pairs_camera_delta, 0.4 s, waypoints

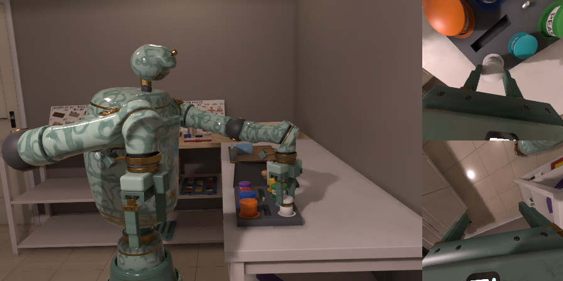R -123 174 706, 5 98 18, 27 -19 94, 110. L 244 186 1157, 4 98 19, 79 -15 60, 47. Base. Camera 490, -4 -98 -19

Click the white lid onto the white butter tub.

R: position x=+0 y=+1 z=+0 rotation rx=+0.3 ry=-0.1 rz=+0.3 | L: position x=+0 y=+4 z=+1 rotation rx=-0.3 ry=+0.7 rz=+0.5 grip=-10 | base forward=+0 left=+0 turn_left=+0.0
